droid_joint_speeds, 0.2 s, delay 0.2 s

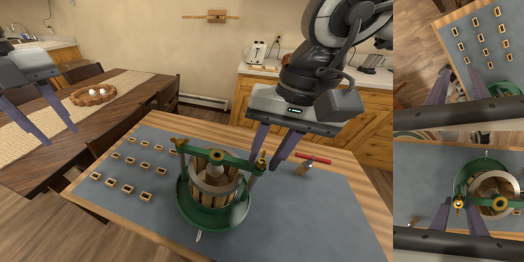R joints 135 39 -110 118 -56 84 93, 350 -144 267, 1 0 -100, 38 92 0, 34. L joints 121 65 -89 107 112 -113 -77, 380 330 313, 0 0 -100, 84 -55 0, 42. Torso joints 369. Base. Head 2 41. Camera 154 3 526, 75 2 -66, 3 -100 0

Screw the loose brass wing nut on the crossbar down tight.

[0.08, -0.01, 0.08, -0.10, 0.11, 0.13, -0.04, 0.73, 0.00, 0.00, 0.00, 0.00, 0.00, 0.00, 0.00, 0.67, 0.000, 0.000, 0.000, 0.00, 0.00, 0.00]
